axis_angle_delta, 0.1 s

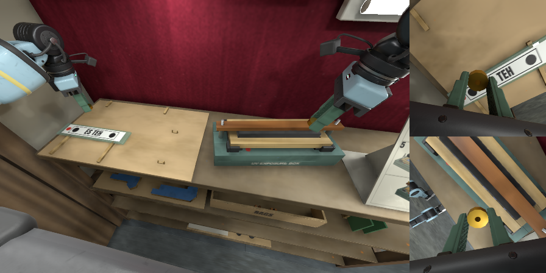R 534 -190 188, 6 20 -98, 94 -33 -1, 31. L 568 526 104, 1 1 -100, -72 -70 -1, 29. Base. Camera 211 17 430, 67 14 -73, 20 -98 0

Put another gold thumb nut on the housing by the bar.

right position: 3.6 -3.8 0.0; rotation: -0.84 0.22 0.49 5.1; gripper: 2.1
left position: -1.2 -5.5 0.2; rotation: -0.05 0.24 0.97 2.1; gripper: 2.3
base: 0.0 0.0 0.0
